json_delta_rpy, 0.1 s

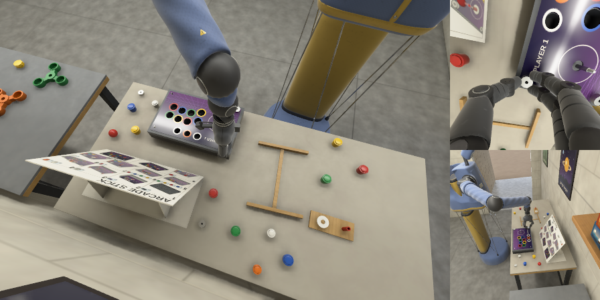R 687 -316 82, 0 0 -100, -95 -31 0, 12, tips 0 -18 177, 15 18 178, -15 16 178. Base. Camera 971 -183 765, -36 -17 -92, -40 92 -1

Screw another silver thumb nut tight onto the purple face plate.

{"arm": {"position": {"x": -0.3, "y": 0.2, "z": -0.7}, "rotation": {"roll": 0.5, "pitch": 0.0, "yaw": -10.7}, "grip": 0.00}}
